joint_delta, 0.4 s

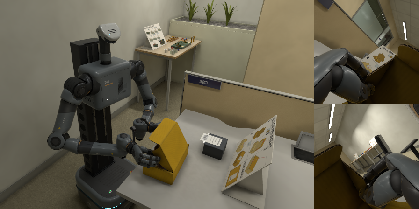R joints -3 35 -35 109 -69 -45 173, 572 -156 125, 86 49 -13, 51 -84 19, 1, tips 18 39 123, 25 59 126, 6 54 124, -13 53 120. L joints 13 21 -59 102 -70 -90 167, 526 64 125, 98 -16 -13, -18 -96 -20, 0, tips 19 -39 122, 24 -56 126, 6 -53 125, -13 -50 120. Torso joints 548. Base. Camera 1045 -814 875, -52 70 -49, 78 62 5

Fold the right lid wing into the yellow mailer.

R503501497498502506497506t500498500i500503500m500504500r500503500 L500501500496507506498500t500487495i499514494m500507497r500500500 B500500500
